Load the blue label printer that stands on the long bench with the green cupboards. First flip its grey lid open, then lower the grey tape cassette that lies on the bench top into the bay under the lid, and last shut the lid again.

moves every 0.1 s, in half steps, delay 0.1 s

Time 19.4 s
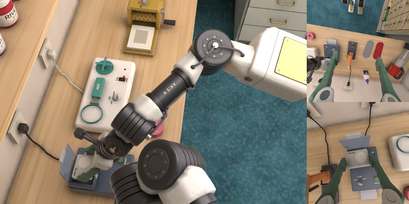C557 R451776361450586507514500599077e540689405 L496715298500600500486500401124e544639243

R495510501499502497500
R491520504
R490530501
R493532500
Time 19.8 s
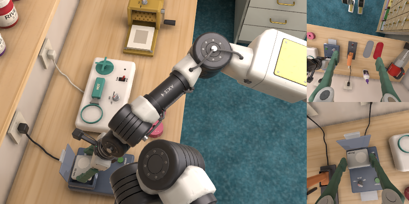C557 R450779362452587507515500599077e539692403 L496715298500600500486500401124e544639243

R496530500
R499526502
R502520501
R502516501
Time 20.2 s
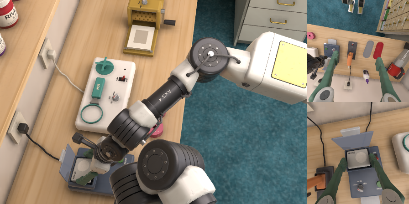C557 R450785362451587507515500599077e539695403 L496715298500600500486500401124e544639243

R500508500
R498504499501500498510
hold
hold
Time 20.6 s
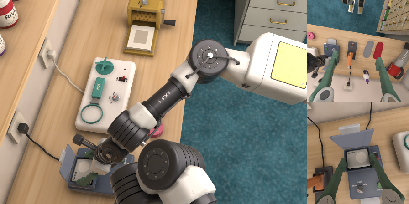C557 R450786362452587507515500599080e539696402 L496715298500600500486500401124e544639243

hold
hold
hold
R497484501499500502496
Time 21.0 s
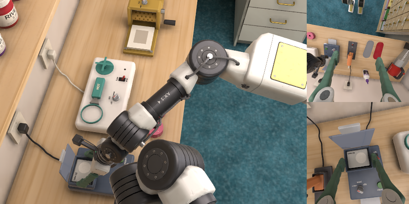C557 R449786362452587507515500599088e539696402 L496715298500600500486500401124e544639243

R495466501499500502487
R489442503500500507500
R482426503502500513479
R472410504503500518500
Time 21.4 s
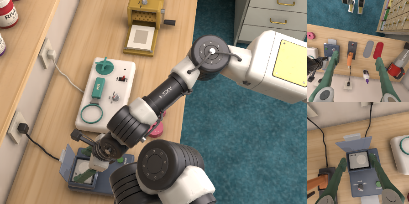C557 R447775362447585508515500599066e540691404 L496715298500600500486500401124e544639243

R465410505504500521495
R455440506503500515500
R445474507500500507500
R449498507501500503500
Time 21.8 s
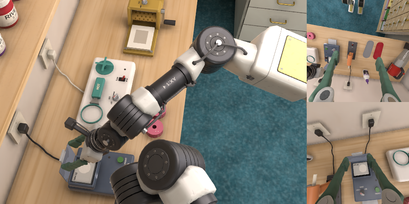C557 R438762363439579509515500599061e540686402 L496715298500600500486500401124e544639243

R462504505
R482504503
hold
hold
